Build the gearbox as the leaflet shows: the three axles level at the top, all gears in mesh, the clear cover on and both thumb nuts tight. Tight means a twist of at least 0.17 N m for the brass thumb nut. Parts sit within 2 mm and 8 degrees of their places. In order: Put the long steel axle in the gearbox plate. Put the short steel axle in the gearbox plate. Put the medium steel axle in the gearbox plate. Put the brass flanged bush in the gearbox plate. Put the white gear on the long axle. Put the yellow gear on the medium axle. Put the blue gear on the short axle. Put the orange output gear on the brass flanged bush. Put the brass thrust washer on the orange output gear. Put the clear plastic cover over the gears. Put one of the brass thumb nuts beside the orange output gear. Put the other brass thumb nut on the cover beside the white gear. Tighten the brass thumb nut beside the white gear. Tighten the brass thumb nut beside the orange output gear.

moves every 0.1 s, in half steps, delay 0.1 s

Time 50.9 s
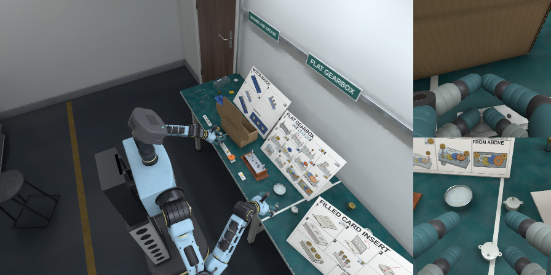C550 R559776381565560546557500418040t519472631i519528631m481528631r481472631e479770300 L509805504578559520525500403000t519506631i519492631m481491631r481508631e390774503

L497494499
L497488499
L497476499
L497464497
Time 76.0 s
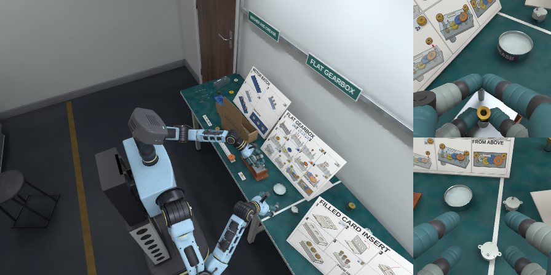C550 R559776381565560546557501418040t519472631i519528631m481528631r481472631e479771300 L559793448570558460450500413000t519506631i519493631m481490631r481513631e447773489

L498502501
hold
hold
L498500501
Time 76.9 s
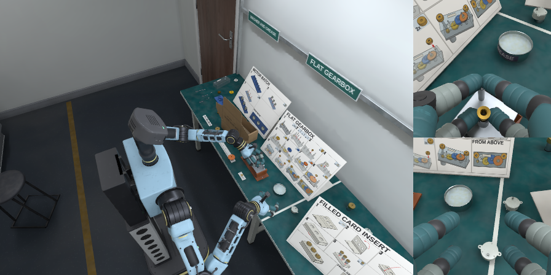C550 R559777381565560546557501418040t519472631i519528631m481528631r481472631e479771300 L559792448570559460450500413000t519506631i519493631m481491631r481513631e447773489

Lm500504499
hold
hold
Lm500499500r500501500
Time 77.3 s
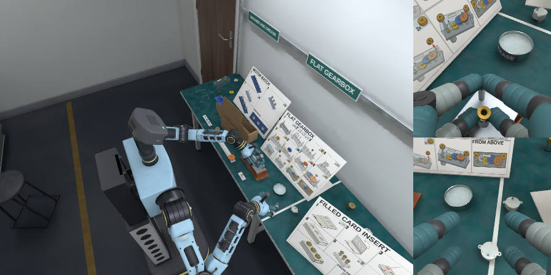C550 R559776381565560546557501418040t519472631i519528631m481528631r481472631e479771300 L559793448570558460450500413000t519506631i519493631m481491631r481513632e447773489

hold
hold
Lm500499500r500501500
hold
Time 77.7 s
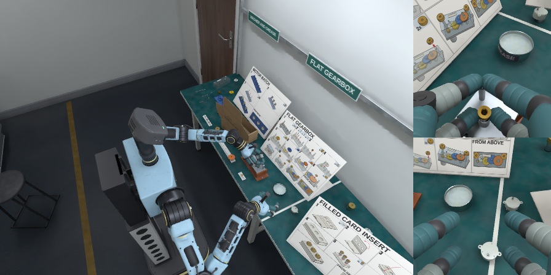C550 R559776381565560546557501418040t519472631i519528631m481528631r481472631e479771300 L559793448570558460450500413000t519506631i519493631m481490631r481514632e447773489

hold
Lm500499500r500501500
hold
hold
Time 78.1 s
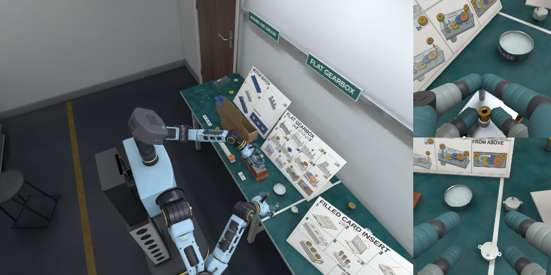C550 R559776381565560546557501418040t519472631i519528631m481528631r481472631e479771300 L559793448570558460450500413000t519506631i519493631m481489631r481516632e447773489

Lm500499500r500501500
hold
Lt500501500i500499500
Lm500499500r500501500
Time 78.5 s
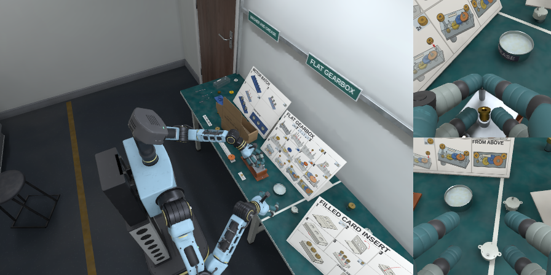C550 R559776381565560546557501418040t519472631i519528631m481528631r481472631e479771300 L559793448570558460450500413000t519507631i519493631m481488631r481517632e447773489

hold
Lt500501500i500499500
Lm500499500r500501500
hold
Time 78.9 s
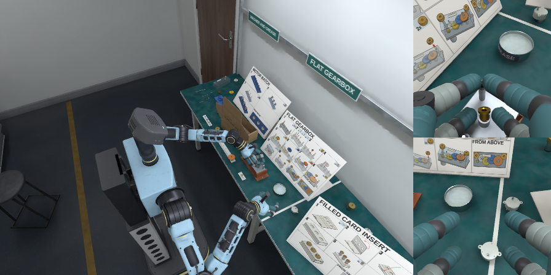C550 R559776381565560546557501418040t519472631i519528631m481528631r481472631e479771300 L559793448570558460450500413000t519508631i519492631m481487631r481517632e447773489

Lt500501500i500499500
Lm500499500r500501500
hold
Lt500501500i500499500
Lm500499500r500501500
hold
Lt500501500i500499500
Lm500499500r500501500
hold
L498496501t500501500i500499500
L498492501m500499500r500501500
L498484501
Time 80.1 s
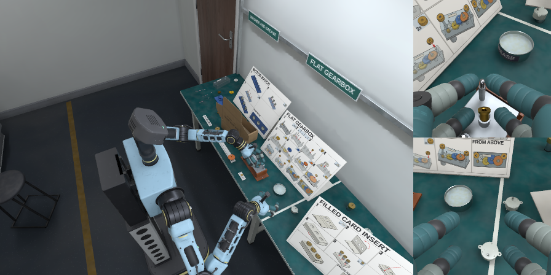C550 R559776381565560546557501418040t519472631i519528631m481528631r481472631e479771300 L559793448570558460450500413005t519511631i519489631m481485631r481520632e447773489

L496474501t500501500i500499500
L496472501m500499500r500501500
hold
Lt500501500i500499500
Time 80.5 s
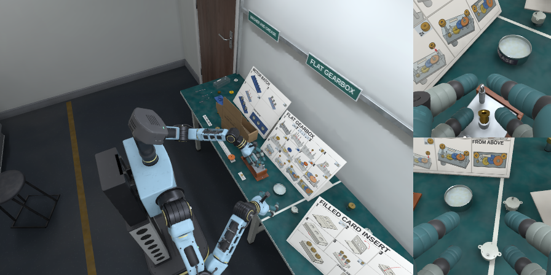C550 R559776381565560546557501418040t519472631i519528631m481528631r481472631e479771300 L559789448570559460450500413007t519512631i519488631m481484631r481521632e447772489

Lm500499500r500501500
hold
Lt500501500i500499500
Lm500499500r500501500
L497498499503500503500t500505500i500495500r500496499
L499496498506500511500
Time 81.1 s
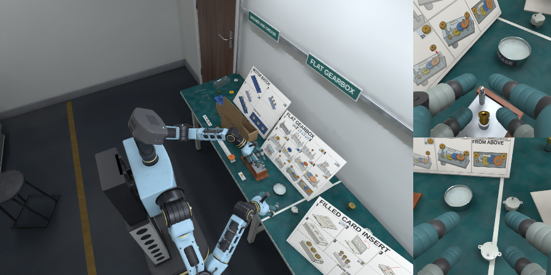C550 R559776381565560546557501418040t519472631i519528631m481528631r481472631e479771300 L559789448570558460450500413010t519513631i519487631m481483631r481522632e448771489

L503494497510500520500
L505492496517500528500
L507492496522498535500
L506492494523498539500
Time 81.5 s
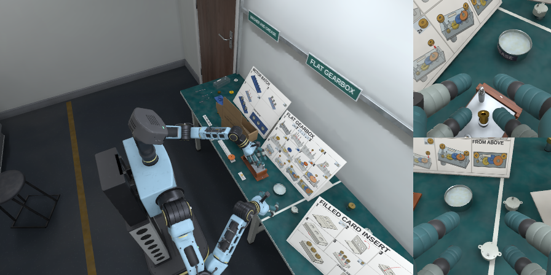C550 R559777381566560546557500418040t519472631i519528631m481528631r481472631e479771300 L560788448562570464450500413018t519517631i519483631m481482631r481518631e454766488

L508492493523498541500
L508496493524498543500
L508498493526498542500
L506502494525498540500
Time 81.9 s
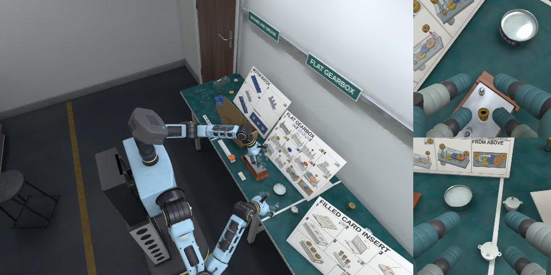C550 R559776381566560546557500418040t519472631i519528631m481528631r481472631e479771300 L561788447547584473451499413019t519517631i519483631m481482631r481518631e462759483

L503508495521498533500
L499516498514498523500
L498522501508500512500
L496524501
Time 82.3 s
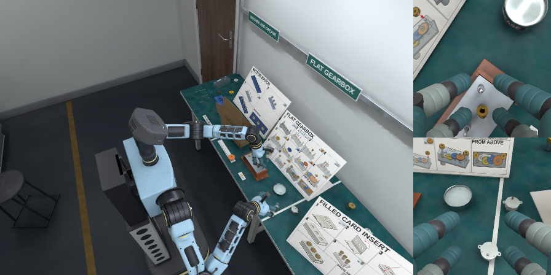C550 R559777381566560546557501418040t519472631i519528631m481528631r481472631e479771300 L562790446532593482451500413019t519518631i519483631m481482631r481518631e470749474

L496520501
L496514501
hold
hold
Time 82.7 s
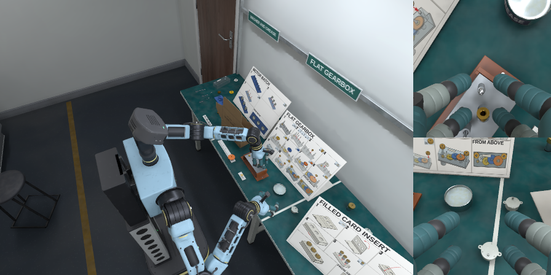C550 R559776381565560546557501418040t519472631i519528631m481528631r481472631e479771300 L562794446530594483451500413019t519518631i519483631m481482631r481518631e470749472

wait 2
L497498499t500495500i500505500m500506500r500494500
hold
Lt500495500i500505500m500506500r500494500
L497498499t500495500i500505500m500506500r500494500
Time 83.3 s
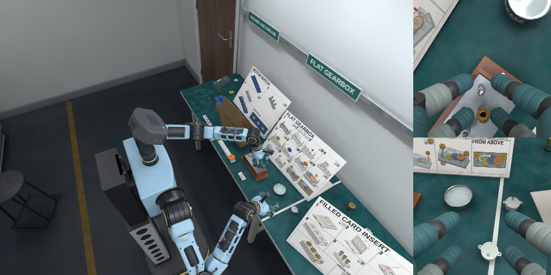C550 R559777381565560546557501418040t519472631i519528631m481528631r481472631e479771300 L562794446530594483451500413012t519514631i519486631m481486632r481514631e470749472

Lt500495500i500505500m500501500r500499500
Lt500495500i500505500m500501499
Lt500495500i500505500
Lt500496500i500505500r500499499
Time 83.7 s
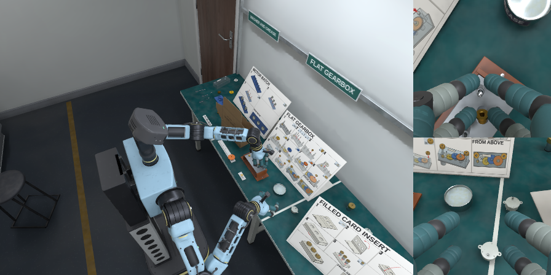C550 R559777381565560546557501418040t519472631i519528631m481528631r481472631e479771300 L562794446530594483451500413001t519508631i519491631m481487632r481513632e471749471

Lt500499499i500503499m500506498r500494498
Li500502498
Lr500494498
Lt500499499
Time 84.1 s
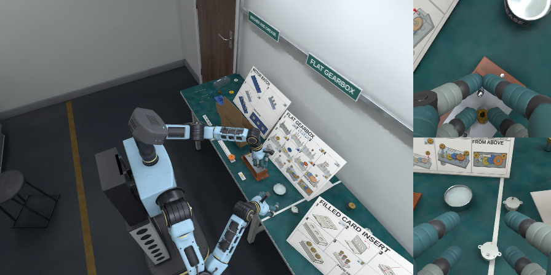C550 R559777381565560546557501418040t519472631i519528631m481528631r481472631e479771300 L562794446530594483451500413000t519507631i519493631m481488631r481513632e471749471

hold
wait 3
L498498501
L498496501
L500492500
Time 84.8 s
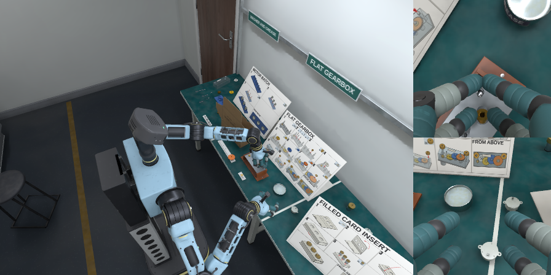C550 R559777381565560546557501418040t519472631i519528631m481528631r481472631e479771300 L562794446530594483451500413000t519507630i519493630m481488631r481513632e471749471

L497482499
L497472499
L496470501496500495500
L493476504492502488500e484514535
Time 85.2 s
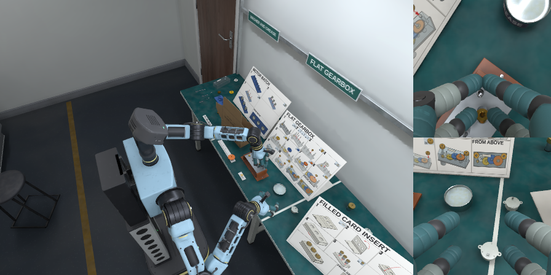C550 R559777381565560546557501418040t519472631i519528631m481528631r481472631e479771300 L563791446531594483451500413000t519507630i519493630m481488631r481513632e471747472

L489484506486506475500e469540556
L485492507481508466500e453558569
L482496508477510459500
L482498508474510458500
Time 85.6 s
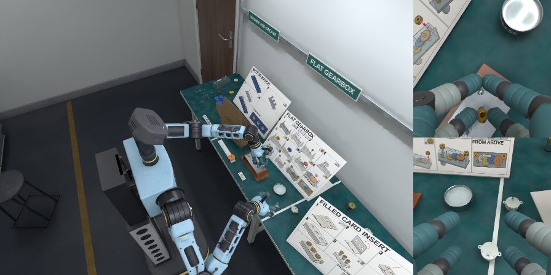C550 R559777381565560546557501418040t519472631i519528631m481528631r481472631e479771300 L562789446539589477449501414000t519507630i519493630m481488631r481513632e467752478

L482500508472510457500
L484500509472510457500
L485502511472510457500
L486504509470510457500
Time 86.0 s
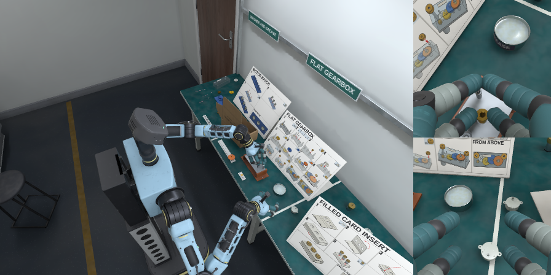C550 R559776381565560546557501418040t519472631i519528631m481528631r481472631e479771300 L560788447558572462444501417000t519507630i519493630m481488631r481513632e454766488

L486506509470510457500
L487506511470510457500
L488506510473508462500
L490506509477506467500
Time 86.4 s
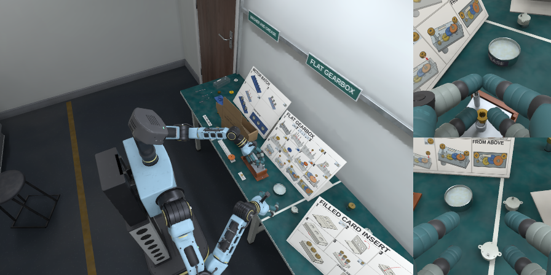C550 R559776381565560546557501418040t519472631i519528631m481528631r481472631e479771300 L559789448568553450440501420000t519507630i519493630m481488631r481513632e447772490

L494508506484504476500
L495508506489502485500
L497506503
hold
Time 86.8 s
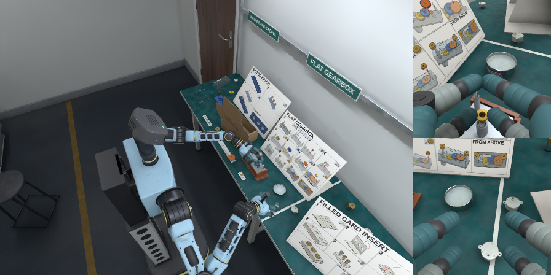C550 R559776381565560546557501418040t519472631i519528631m481528631r481472631e479771300 L558789448573537443438502421000t519507630i519493630m481488631r481513632e442777489

L498502501
L498500501499500498500
hold
hold
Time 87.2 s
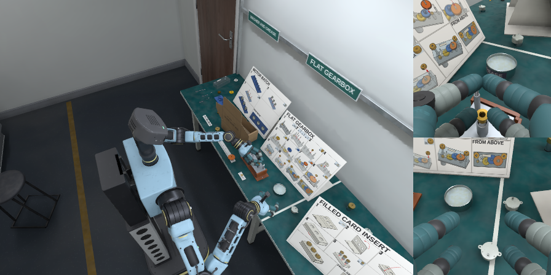C550 R559776381565560546557501418040t519472631i519528631m481528631r481472631e479771300 L558790449574536443438502421000t519507630i519493630m481488631r481513632e441778488

hold
L498502501
L497504499
L497506499
hold
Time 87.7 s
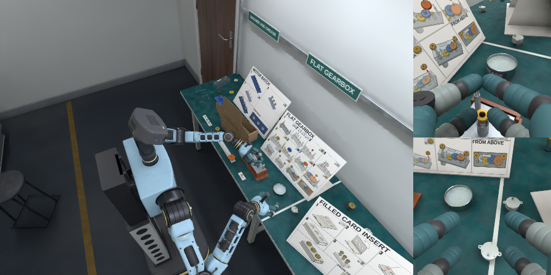C550 R559776381565560546557501418040t519472631i519528631m481528631r481472631e479771300 L558790449574535443438502421000t519507630i519493630m481488631r481513632e441778488

L496504501
L496504501
hold
hold
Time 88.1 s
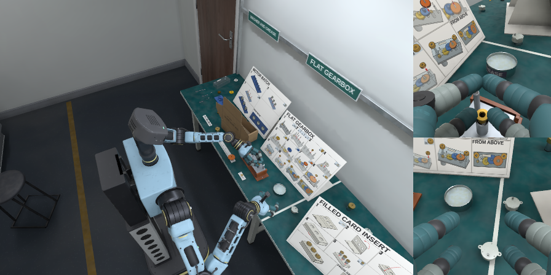C550 R559776381565560546557501418040t519472631i519528631m481528631r481472631e479771300 L558791448574535443438502421000t519507630i519493630m481488631r481513632e441778488

hold
hold
hold
L498502501
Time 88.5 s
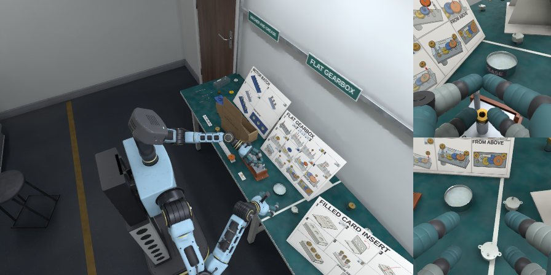C550 R559776381565560546557501418040t519472631i519528631m481528631r481472631e479771300 L558792449574535443438502421000t519507630i519493630m481488631r481513632e441778488

L498504501
L498506501
L498506501
hold
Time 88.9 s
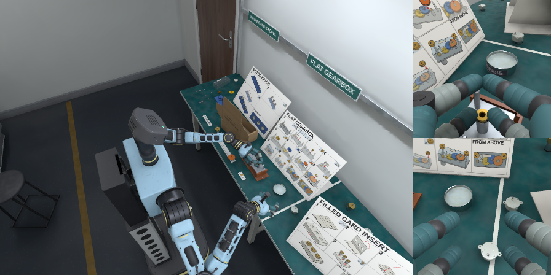C550 R559776381565560546557501418040t519472631i519528631m481528631r481472631e479771300 L558792449574535443438502421000t519507630i519493630m481488631r481513632e441778487

L498502501
hold
hold
hold
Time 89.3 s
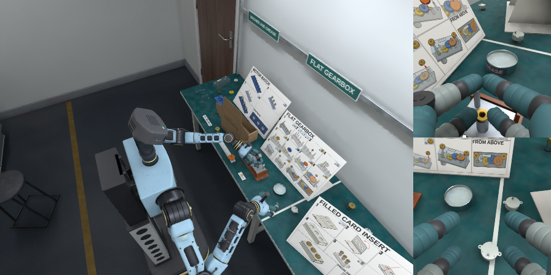C550 R559776381565560546557501418040t519472631i519528631m481528631r481472631e479771300 L558793449574535443438502421000t519507630i519493630m481488631r481513632e441778487

hold
hold
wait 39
Lt500503500i500498500m500502499r500498499
Lt500508501i500493501m500497500r500502500
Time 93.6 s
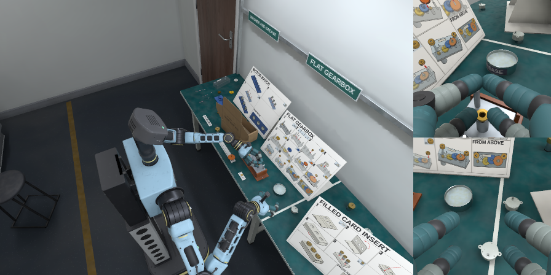C550 R559776381565560546557501418040t519472631i519528631m481528631r481472631e479771300 L558793449574535443438502421000t519507630i519493630m481488631r481513632e441778487

Lt500510501i500490501m500495500r500505500
Lm500494500
Lt500504500m500496500r500504499
Lr500502500
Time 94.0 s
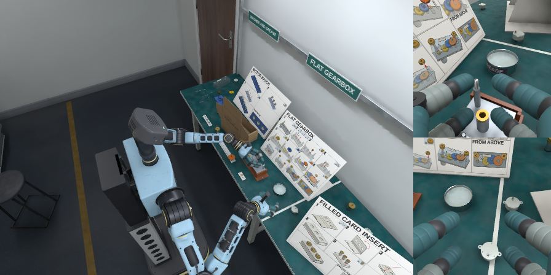C550 R559777381565560546557501418040t519472631i519528631m481528631r481472631e479771300 L558793449574535443438502421016t519517631i519484631m481483631r481517632e441778487

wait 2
Lr500499500
L497496499
L497492499
L497482499
L496470501
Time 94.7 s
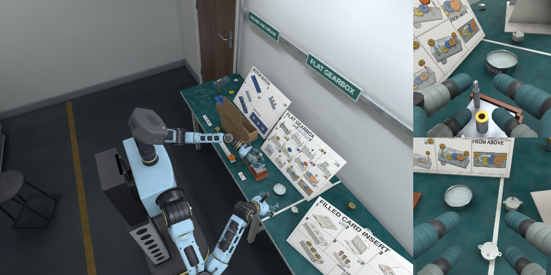C550 R559776381565560546557501418040t519472631i519528631m481528631r481472631e479771300 L558792448574535443438502421018t519517631i519483631m481482631r481518631e441778487

L490456503500498500500
L467442508501494502500
L438434517501488504500
L404434534504478505500
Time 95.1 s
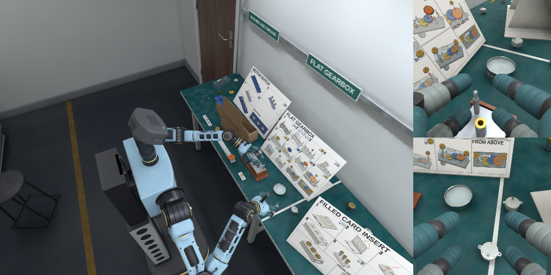C550 R559777381565560546557501418040t519472631i519528631m481528631r481472631e479771300 L554785449575536445441502420018t519517631i519483631m481482631r481517631e438777491

L380440552504470507500
L367448571505464509500
L365458584504458511500
L369466596504454513500
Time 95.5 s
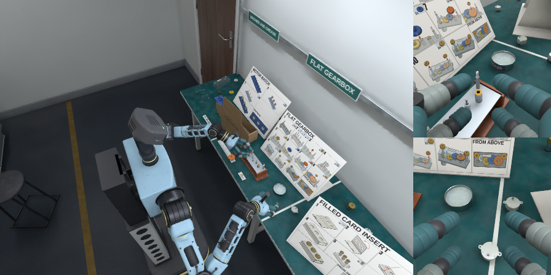C550 R559776381565560546557501418040t519472631i519528631m481528631r481472631e479771300 L536776459582541460456502410018t519517631i519483631m481482631r481517631e420778500

L373474603505452515500
L377480610503450516500
L381486615503450516500
L387490620501450516500e380446525
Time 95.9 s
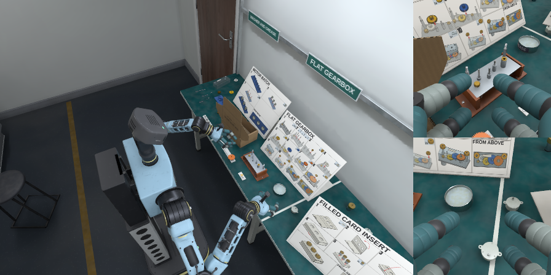C550 R559776381565560546557501418040t519472631i519528631m481528631r481472631e479771300 L519773474586547480477500403019t519517631i519483631m481482631r481517631e406776504

L392494624501450516500
L398500629501452516500
L405506633500454515500
L415512636500458515500
